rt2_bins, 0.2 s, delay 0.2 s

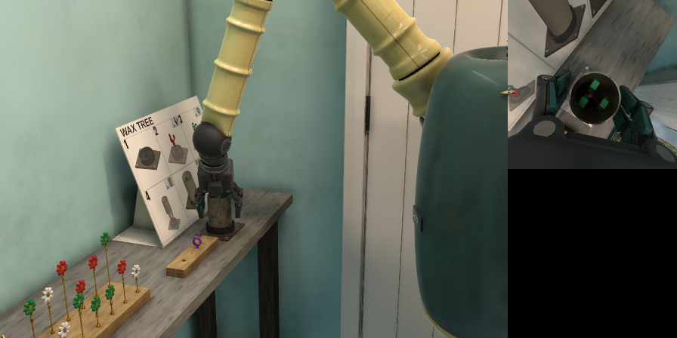R 585 -421 63, 0 -46 -89, -100 1 0, 78. Camera 461 1006 608, 2 -95 -30, -100 -2 -2

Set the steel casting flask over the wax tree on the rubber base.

0 128 129 154 128 128 128 78
